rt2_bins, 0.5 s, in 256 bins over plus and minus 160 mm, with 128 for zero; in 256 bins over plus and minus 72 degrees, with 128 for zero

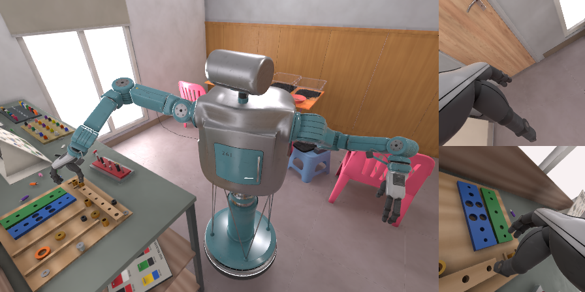R 419 -620 86, 2 -6 -100, 42 -91 6, 64, tips 15 8 124, 24 87 125, 6 87 125. L 145 540 50, 0 0 -100, -100 0 0, 96, tips 15 12 123, 21 -106 124, 4 -106 125. Base. Camera 832 165 676, -78 -28 -56, -33 94 -1

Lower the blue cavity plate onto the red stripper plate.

0 180 119 123 132 129 92 79 128 128 128 128 128 128 128 128 128 128 128 128 128 128 128 0 128 128 128 128 128 128 128 128 128 128 128 128
